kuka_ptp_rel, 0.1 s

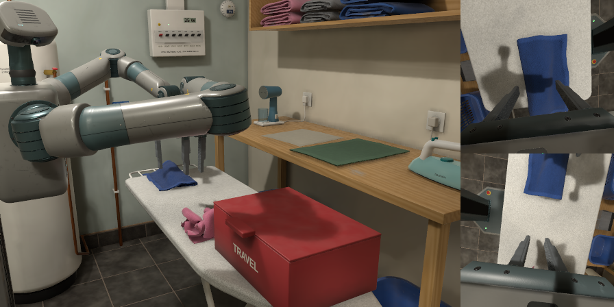R joints 99 36 -89 121 -80 84 -5, 500 -97 992, 0 14 -99, 100 0 0, 39. L joints 114 39 -120 118 -78 67 -19, 533 183 936, 0 -5 -100, -100 0 0, 97. Torso joints 663. Base. Camera 38 -1261 1369, 44 86 -25, 89 -46 -2

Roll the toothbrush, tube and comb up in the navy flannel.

L: PTP_REL {A1 -0.33, A2 -0.10, A3 -0.40, A4 0.06, A5 -0.52, A6 -0.51, A7 0.22}
